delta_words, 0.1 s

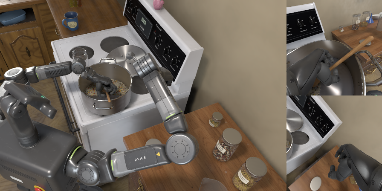R 107 772 722, 0 100 0, 71 0 71, 17, tips 17 24 107, 17 70 108, 6 44 74, -10 40 66, -22 39 60. L -130 1009 860, 23 88 -42, -95 11 -30, 14, tips 18 -26 106, 17 -67 107, 6 -43 75, -10 -40 67, -21 -39 60. Camera 1112, 4 76 65, 100 -6 0

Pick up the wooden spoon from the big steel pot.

R close 1t500500500i500501500m500500500r500500500l500500500 L right 0 close 4t500495500i501505500m500500500r500500500l500500501
